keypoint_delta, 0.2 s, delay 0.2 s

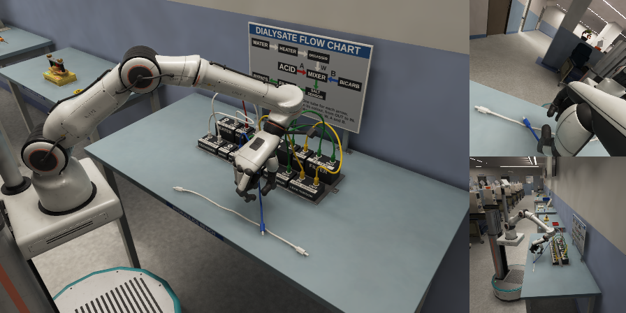R 34 744 844, 0 99 -14, -80 -9 -59, 9, tips 24 45 154, 25 89 156, 9 61 105, -14 57 94, -30 55 85. Base. Camera 836, -3 57 82, 100 5 0

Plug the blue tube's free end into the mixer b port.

R516540474503500515507505525t500500500i500500500m500500500r500501499l499501499 B500500500
